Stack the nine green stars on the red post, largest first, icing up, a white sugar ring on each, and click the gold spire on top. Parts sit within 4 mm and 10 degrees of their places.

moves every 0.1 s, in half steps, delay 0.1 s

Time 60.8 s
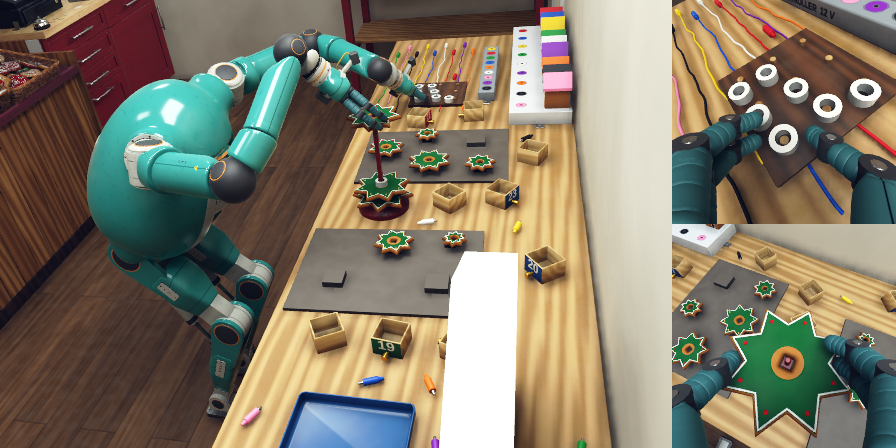C534 R496653580566574510523493403080t500451645i512544646m488553646e424653523 L533708721549564559562522425039t500528645i512472647m488472646e455664742

R500522500500500498500 Lm500510500
R502540500502500496500 Li500505500m500504500
R500556500502500496500 Lt500495500i500505500m500504500
R500568500502500496500 Lt500498500i500501500m500501500
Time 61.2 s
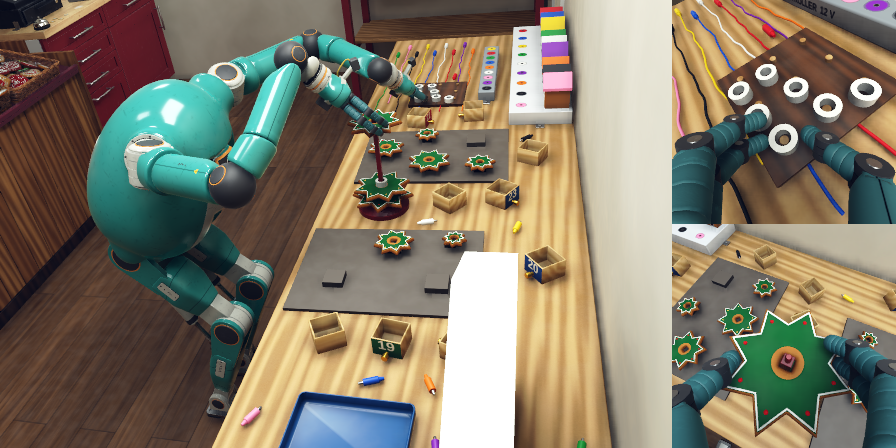C534 R496658580567573511523493403080t500451645i512544646m488553646e423656521 L533708721549564559562522425029t500524645i512477647m488479646e455664742

R500570500502500496500 Lt500492498i500506499m500507499
R500574500500500496500 Lt500486495i500511497m500512497
R500576500 Lt500485494i500512496m500512496
R500574498 Lt500493497i500504498m500509497
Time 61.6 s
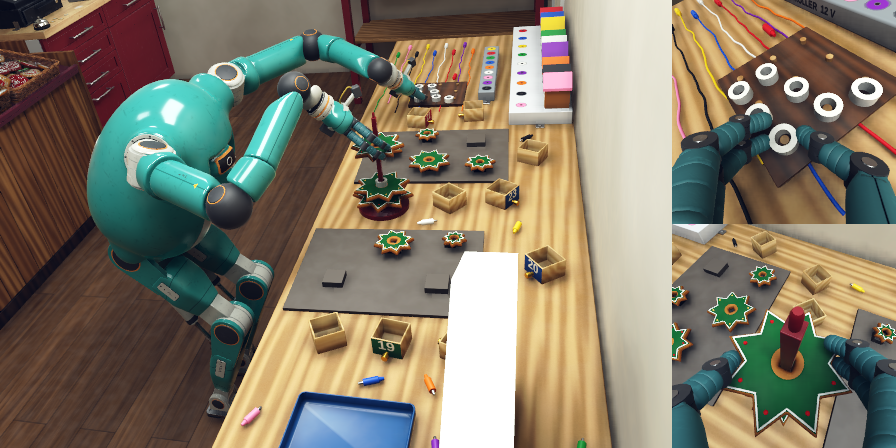C534 R496674580570571511523493403081t500451645i512544646m488553646e420665517 L533708721549564559562522425019t500518644i512483646m488481646e455664742

R500570498 Lt500496499i500500501m500509497
R500558500 Lt500499500i500497502m500508498
R500542500 Lt500499500i500497501
R500526500 L500496500t500499500i500497500m500506498
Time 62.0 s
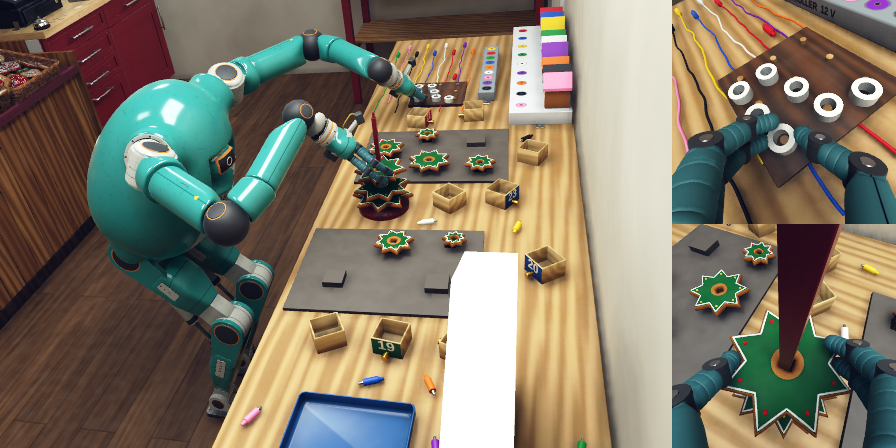C534 R496689580570571511523493403081t500451645i512545646m488552646e417673515 L533708721549564559562522425017t500517644i512487645m488480647e455664742

R500514500 L500490500t500499500i500497501m500505499
L500480500t500499500i500497501m500504499
L500474500
R500500500 L498472500
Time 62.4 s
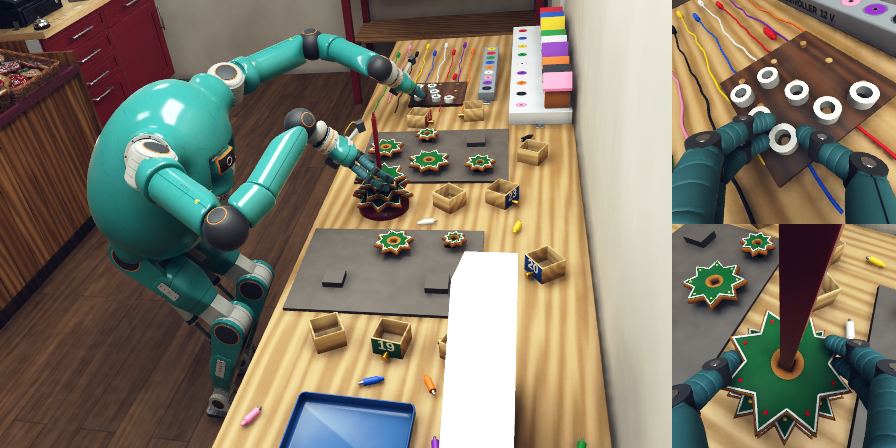C534 R496692580570571511523493403081t500451645i512545646m488553646e416675514 L533706721549564559562522425020t500519645i512484646m488481647e455663742

L498474500t500499500
L500480500i500499500
L500488500m500503499
L500494500
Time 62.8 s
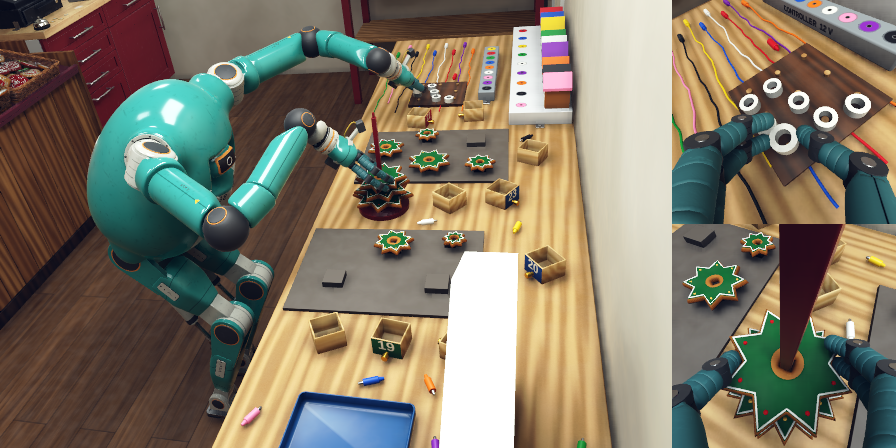C534 R496693580570571511523493403081t500451645i512545646m488553646e416675514 L533700721549564559562522425021t500520645i512483646m488481647e455661742

hold
Lt500499499
hold
Rt500504500m500494500 L500500498
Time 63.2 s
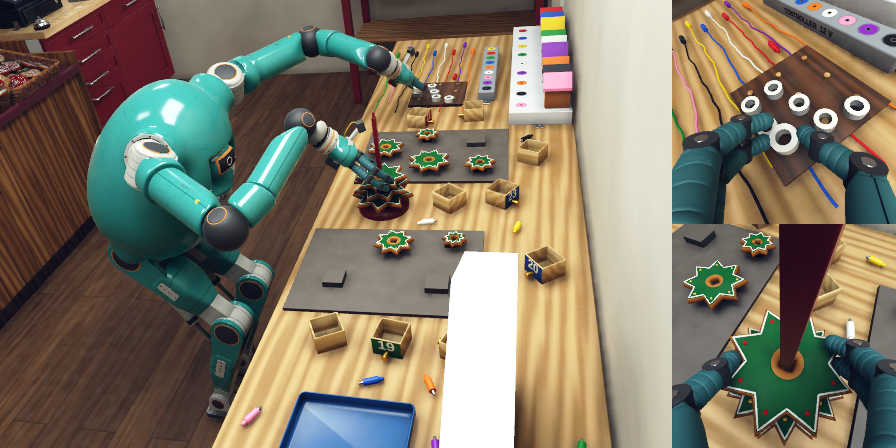C534 R496693580570571511523493403081t500451645i512545646m488552646e416675514 L533699721549564559562522425021t500520645i512482646m488481647e455661742

R500500500t500501500m500498500 L498496490500504500500t500496499i500501500m500504499
R500502500t500499500i500501500m500501500 L493488478500508500500t500493498i500504499m500506498
Rt500498500i500502500m500502500 L487480456500514500500t500492498m500507498
Rt500497500i500504500m500503500 L482472437500522500500t500494498
